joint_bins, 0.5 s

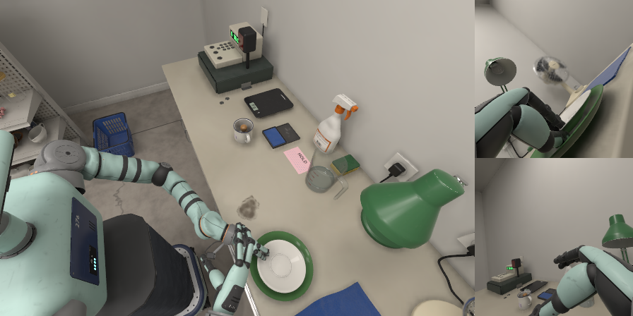R joints 26 55 13 134 106 -57 67, 400 -159 310, 3 93 -38, 89 14 43, 81, tips 13 -10 103, 18 89 104, 3 90 105. L joints 51 11 -58 89 -9 -36 70, 513 -180 31, 51 -51 -69, -49 49 -72, 2, tips 13 -23 104, 17 -36 103, 3 -39 104. Torso joints 253. Camera 395 -272 757, 21 54 -82, 92 -39 -2

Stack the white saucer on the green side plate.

128 128 128 128 128 128 128 255 128 128 128 128 128 128 128 128 128 128 128 128 128 128 128 128 81 128 133 128 128 116 129 128 116 129 128
